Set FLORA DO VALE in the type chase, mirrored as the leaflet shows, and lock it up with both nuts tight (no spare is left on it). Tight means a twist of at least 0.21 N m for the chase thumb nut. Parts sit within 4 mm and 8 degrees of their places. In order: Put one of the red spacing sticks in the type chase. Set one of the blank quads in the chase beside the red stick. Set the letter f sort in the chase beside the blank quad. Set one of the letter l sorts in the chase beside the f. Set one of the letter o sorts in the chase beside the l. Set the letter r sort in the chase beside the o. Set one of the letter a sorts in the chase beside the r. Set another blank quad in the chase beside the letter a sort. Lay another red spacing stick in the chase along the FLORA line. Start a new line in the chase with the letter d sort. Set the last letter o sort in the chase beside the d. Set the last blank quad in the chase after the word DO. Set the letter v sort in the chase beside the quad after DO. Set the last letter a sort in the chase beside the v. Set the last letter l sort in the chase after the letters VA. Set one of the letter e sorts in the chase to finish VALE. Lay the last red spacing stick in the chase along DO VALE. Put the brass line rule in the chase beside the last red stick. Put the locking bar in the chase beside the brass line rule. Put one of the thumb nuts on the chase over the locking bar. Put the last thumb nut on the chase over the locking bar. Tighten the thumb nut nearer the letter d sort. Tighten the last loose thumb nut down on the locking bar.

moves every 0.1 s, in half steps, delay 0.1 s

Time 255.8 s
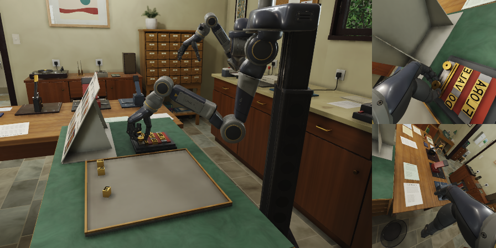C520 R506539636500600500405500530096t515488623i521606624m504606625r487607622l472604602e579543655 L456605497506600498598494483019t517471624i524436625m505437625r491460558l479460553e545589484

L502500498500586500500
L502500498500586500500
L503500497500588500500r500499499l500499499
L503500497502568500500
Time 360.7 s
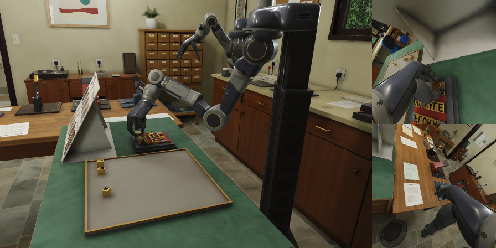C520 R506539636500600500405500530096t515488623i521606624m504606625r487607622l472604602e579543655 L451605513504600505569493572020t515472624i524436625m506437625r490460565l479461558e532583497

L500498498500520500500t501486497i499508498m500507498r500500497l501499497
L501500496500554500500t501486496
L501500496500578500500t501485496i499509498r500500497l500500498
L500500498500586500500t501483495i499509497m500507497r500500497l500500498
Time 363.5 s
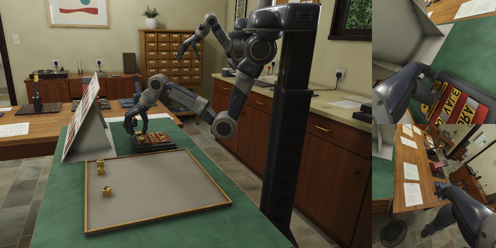C520 R506539636500600500405500530096t515488623i521606624m504606625r487607622l472604602e579543655 L451604512507600500599493486035t515478624i524428626m507428625r490459562l478460556e539587487

L502500498498416500500l501500502
L500500498498416500500r500500502
L500500498500416500500r500500502l501500502
L502500498500420500500
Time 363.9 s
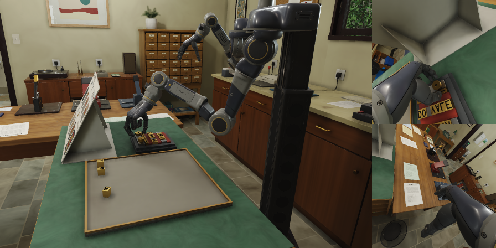C520 R506539636500600500405500530096t515488623i521606624m504606625r487607622l472604602e579543655 L451605512506600503587493548035t515478624i524428626m507428625r490459565l478461558e537586493

L502498498500450500500r500501501
Ll500500501
hold
hold
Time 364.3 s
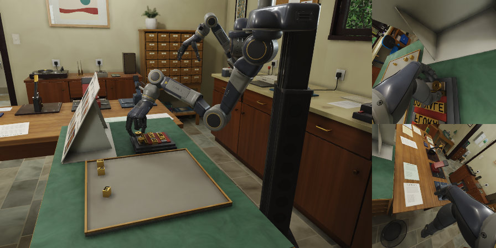C520 R506539636500600500405500530096t515488623i521606624m504606625r487607622l472604602e579543655 L451605512504600505569493572035t515478624i524428626m507428625r490460566l479461559e533583498

Lt500496500i500505500m500504500
Lm500505500
Lt500496500i500506500m500505500
Lt500496500i500506500m500505500
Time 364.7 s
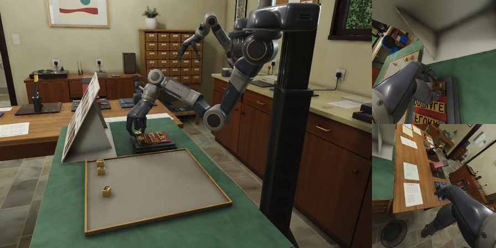C520 R506539636500600500405500530096t515488623i521606624m504606625r487607622l472604602e579543655 L451605512505600505569493572028t515475624i524432626m507432625r490460566l478461559e533583498

Li500506500m500505500
Lt500497500i500506500m500505500
Lt499500500i499502500m500501500
Lt501492498i499504498m500504498r500500499l500500499
Lt501483495i498508497m499507496r500500497l500500497
L502500498t502478493i498511496m499510495l501500497
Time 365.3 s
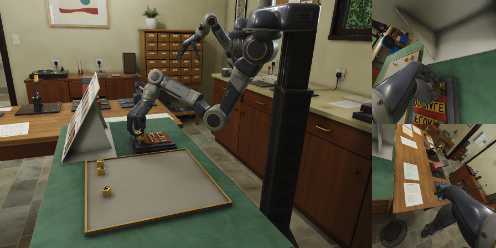C520 R506539636500600500405500530096t515488623i521606624m504606625r487607622l472604602e579543655 L451605512505600505569493572022t515474624i524437626m507436626r490460566l478461559e533583498

L502500498500506502500m499509496r500500497
L500500498500536500500m500510497r500500497l501499498
L500500498500568500500l501499498
L502500498500584500500i499511497r500500497l500500498
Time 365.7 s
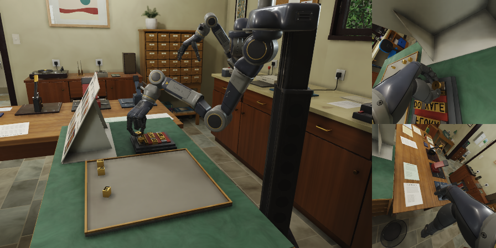C520 R506539636500600500405500530096t515488623i521606624m504606625r487607622l472604602e579543655 L451605513505600504577493563019t515471624i523438625m506437625r490460562l479460556e534584496

L502500498500588500500r500500497l500500498
L502500500502586500500
L502500500502586500500t500480494r500499497l500499498
L502500498500588500500
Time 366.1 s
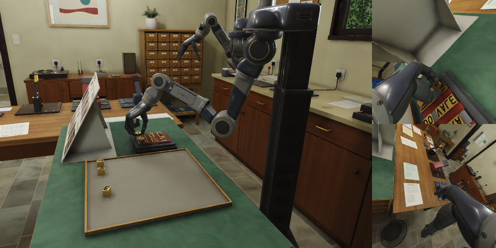C520 R506539636500600500405500530096t515488623i521606624m504606625r487607622l472604602e579543655 L451605513507600500600493504019t516472624i524438625m506437625r490460559l479460553e539587489

L502500498500588500500
L502500498500586500500m499510496r500499499l500499499
L504500499500586500500
L504500499500588500500
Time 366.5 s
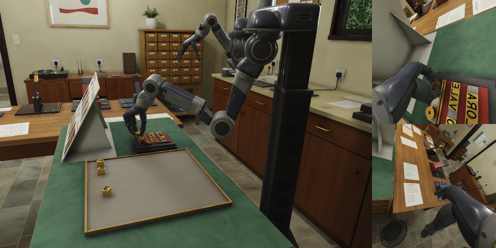C520 R506539636500600500405500530096t515488623i521606624m504606625r487607622l472604602e579543655 L451605513505600496581493442019t516472624i524438626m506437625r490459557l478459552e535586485

L503500497500582498500r500499499
L503500497502550498500
hold
L503500497500502500500
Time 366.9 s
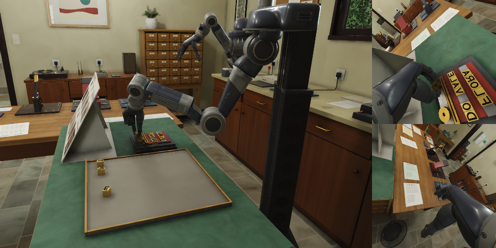C520 R506539636500600500405500530096t515488623i521606624m504606625r487607622l472604602e579543655 L451605513503600494538494408018t516471624i525438626m506437625r490458556l478458551e526582483

hold
Lt500485496i498508498m500507497
L501500496500496500500t500495499i499503499m500503499
L501498496500494500500t500501500i500499500m500499500
L502498498498494500500t500502500i500498500m500498500
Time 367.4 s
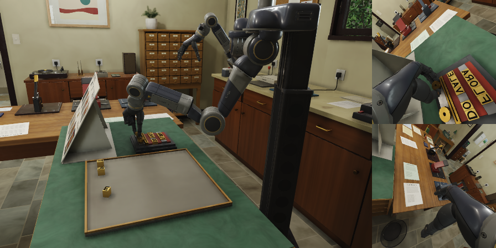C520 R506539636500600500405500530096t515488623i521606624m504606625r487607622l472604602e579543655 L451605513503600495538494408019t515472624i524438626m506436625r490458556l478458551e526582483

L500498498500488500500t500503500i500497500m500497500
L500498498500460500500t500504500i500496500m500496500
L502498498500430500500t500506500i500491499m500494500r500500503l501502502
L502498498500418502500t500504500i499492499r500501504l500501503
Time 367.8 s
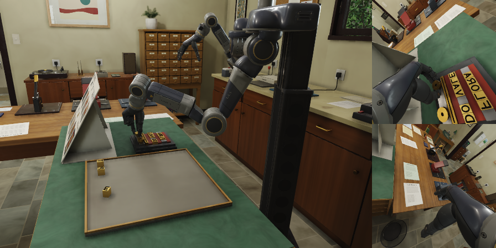C520 R506539636500600500405500530096t515488623i521606624m504606625r487607622l472604602e579543655 L451605513504600495547493412025t515474624i525434626m506434626r490458556l478458551e529583483

L500498498500416502500t500502500i499496499r500502507l500502505
L500498498500416500500i499500500l500501503
L500500498500416500500r500500504l500500502
L500500498500416500500r500500502l501500502
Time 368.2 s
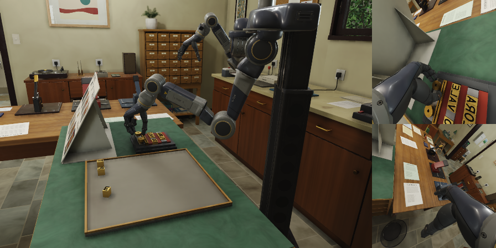C520 R506539636500600500405500530096t515488623i521606624m504606625r487607622l472604602e579543655 L451604513506600497589493456036t515478624i524427625m506428626r490459562l478460555e538587486

L502500498500416500500m501500499r500500502
L502500498500416500500l500500502
L500498498500416500500r500500501l500500502
L500500498500414500500r500500501
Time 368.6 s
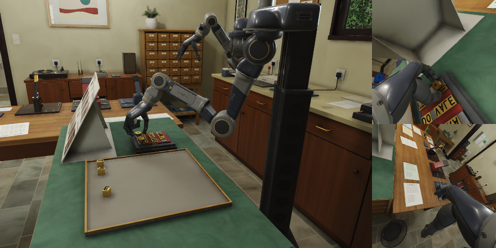C520 R506539636500600500405500530096t515488623i521606624m504606625r487607622l472604602e579543655 L451605513506600502596493526035t515478624i523428625m506428625r490460565l479460558e538587490

L503500497500420500500
L502500498500452500500l500501501
L500498498500484500500
hold
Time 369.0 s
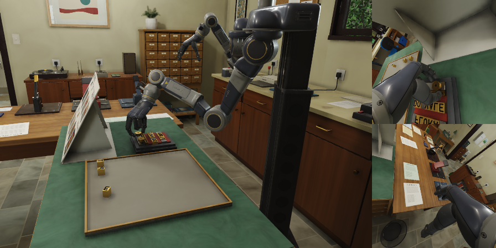C520 R506539636500600500405500530096t515488623i521606624m504606625r487607622l472604602e579543655 L451605513504600505571494570035t515478624i523428625m507428625r490460566l478460559e533583497

hold
L502500498t500496500i500503500m500503500
Li500504500m500504500
Lt500496500i500504500
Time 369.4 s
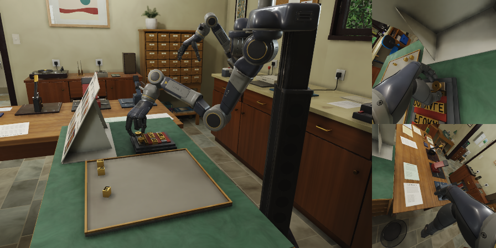C520 R506539636500600500405500530096t515488623i521606624m504606625r487607622l472604602e579543655 L451605512504600505569493572034t515478624i523429625m507429625r490460566l478461560e532583497

Lt500496500i500504500m500504500
Li500504500m500504500
Lt500497500i500504500m500504500
Lt500502500i500504500m500504500
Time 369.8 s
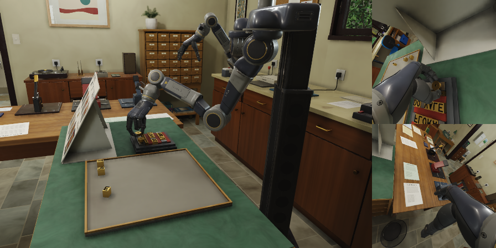C520 R506539636500600500405500530096t515488623i521606624m504606625r487607622l472604602e579543655 L451605513504600505569493572024t515474624i523434625m507434625r490460566l478461560e532583497

Li500502500m500504500
Lt500494499m500501500l501500499
Lt501482496i499507498m499506498r500500497l501499498
Lt502473491i498512496m499510495l501500497
Lt503473490i498513495m499512494r500500497l501500497
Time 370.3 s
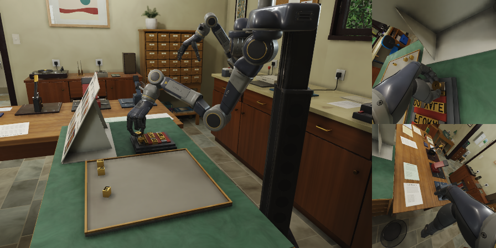C520 R506539636500600500405500530096t515488623i521606624m504606625r487607622l472604602e579543655 L451605513504600505569493572020t515472624i523436625m506437625r490460565l479461559e532583497

L500498498500506500500t503473490i498515495m500513494r500500497l501500497
L500498498500536500500r500500497
L502500498500570500500r500500497l500500498
L502500498500584500500m499512495r500500497l500500498
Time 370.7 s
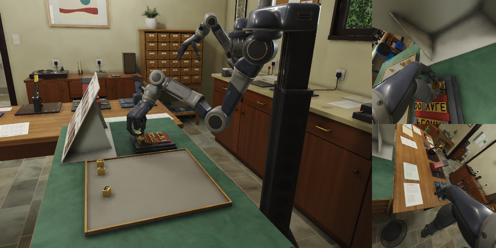C520 R506539636500600500405500530096t515488623i521606624m504606625r487607622l472604602e579543655 L451605513505600504582493557018t515471624i524437625m506438624r490460561l479461555e534584495

L502500498500586500500
L502500500500586500500r500499497l500499498
L502500498502588500500
L502500498502588500500
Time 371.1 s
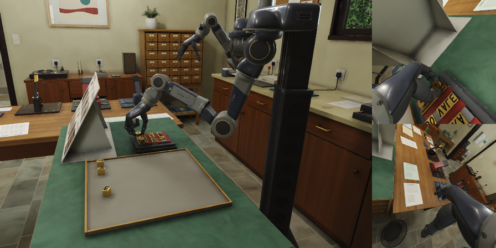C520 R506539636500600500405500530096t515488623i521606624m504606625r487607622l472604602e579543655 L451605513507600500600493504018t515471624i524437625m506438624r491460559l479460553e539587489

L504500499500586500500r499499499l500499499
L504500499500586500500
L504500499500588500500
L504500499500588500500r500499499l500499499
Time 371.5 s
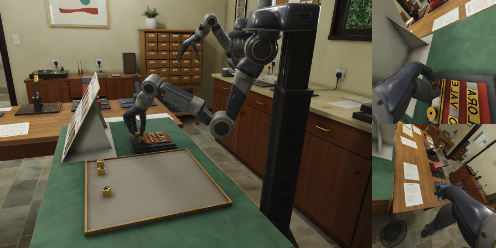C520 R506539636500600500405500530096t515488623i521606624m504606625r487607622l472604602e579543655 L451605513505600496581493442018t515471624i524436625m506438625r490459557l479459552e535586485

L504500499500580500500e449476497
L502498498500550500500
hold
hold
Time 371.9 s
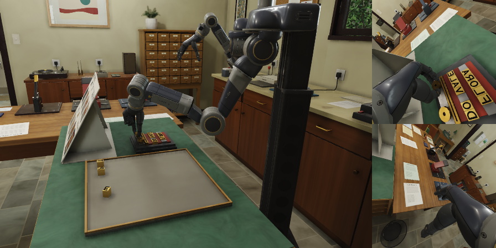C520 R506539636500600500405500530096t515488623i521606624m504606625r487607622l472604602e579543655 L451605513502600494538493408018t515471624i524436625m506438625r490458556l478458551e526582483

L503498497500500500500
hold
Lt502480493i498512496m500509496r500499500
L502498498500496500500t500493498i499504499m500503499r500499500
L502498498500494500500t500501500i500499500m500499500r500501500
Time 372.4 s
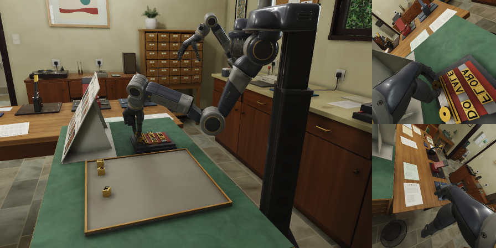C520 R506539636500600500405500530096t515488623i521606624m504606625r487607622l472604602e579543655 L451605513503600494538493408019t515471624i523436625m506438625r490457556l478458551e526582483

L503498497500494500500t500502500i500498500m500498500r500501500
L503498497500488500500t500503500i500497500m500497500
L502498498500460500500t500504500i500496500m500497500
L500498498500430500500t500505500i500494500m500493500r500500503l500502504
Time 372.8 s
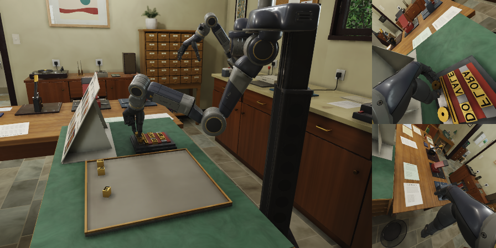C520 R506539636500600500405500530096t515488623i521606624m504606625r487607622l472604602e579543655 L451605513503600494547493412025t515474624i523433625m506434625r490458556l478458551e527582484

L500498498500418500500m500494500r500501503l500501503
L500498498500416500500r500501507l501502506
L500498498500416500500m501499500l500500503
L500498498500416502500l500500503
